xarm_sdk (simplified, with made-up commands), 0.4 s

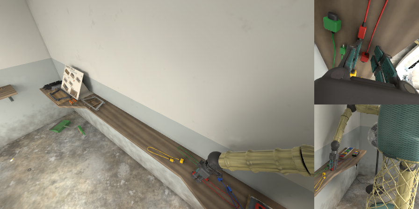R 576 231 24, -3 26 -97, -99 -11 0, 37. Head 49 36. Camera 107 66 874, 53 61 -59, 76 -65 0
arm.set_servo_cartesian([575.6, 231.0, 24.0, -179.9, 14.9, -83.5])
arm.set_gripper_position(281)
head.move(49.2, 36.4)

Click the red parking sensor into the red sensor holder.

arm.set_servo_cartesian([575.6, 230.9, 20.9, -179.4, 15.2, -83.8])
arm.set_gripper_position(0)
